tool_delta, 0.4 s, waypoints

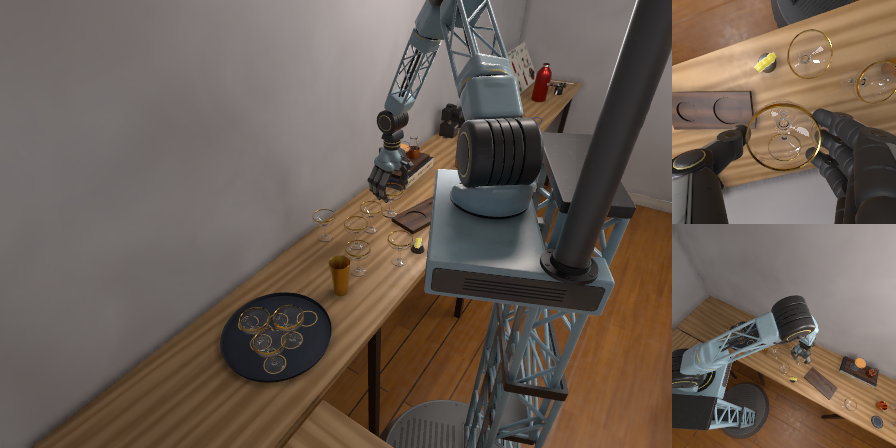R 165 825 1369, 0 100 0, -83 0 -55, 87, tips 0 -57 176, 30 46 178, 0 53 178, -30 44 178. Camera 1072, -3 58 82, 100 5 0

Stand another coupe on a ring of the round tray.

R527646471500501522486t500510500i500496500m500489499r500498500
